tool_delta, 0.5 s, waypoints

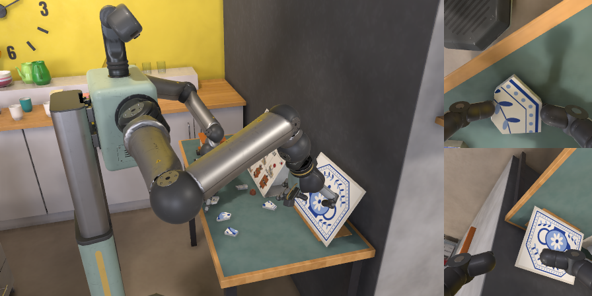R 239 561 805, 36 88 30, -77 10 63, 41, tips 0 -30 130, 23 100 132, 0 28 131, -23 102 129. L -72 886 1309, -1 100 -2, 38 2 92, 42, tips 0 30 129, 23 -104 128, 0 -29 131, -23 -102 130. Base. Camera 903, -1 44 90, 100 3 0

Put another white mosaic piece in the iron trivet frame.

R500500500500500500499t500500500i500503497m500500500r500500500 L500526479499501517485t500493497i500500500m500512496r500497497 B500500500
